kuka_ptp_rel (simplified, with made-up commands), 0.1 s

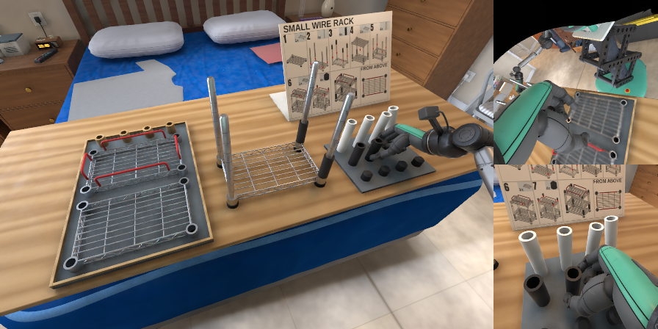R joints 37 32 -9 74 58 -58 15, 646 -295 229, 9 55 -83, 99 -16 0, 17, tips 15 25 124, 15 69 125, 6 43 74, -10 40 66, -21 39 60. L joints 144 78 -121 80 135 -115 -98, 384 434 497, 0 -1 -100, 38 93 0, 28, tips 15 -17 125, 15 -77 125, 6 -44 74, -10 -40 66, -21 -39 59. Torso joints 232. Base. Head 6 39. Camera 145 9 682, 68 8 -73, 10 -100 -1

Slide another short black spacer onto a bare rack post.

R: GRIP(12.4)
R: SET_thumb({thumb_x 0.1, thumb_y 1.3, thumb_z 0.0})
L: GRIP(27.8)
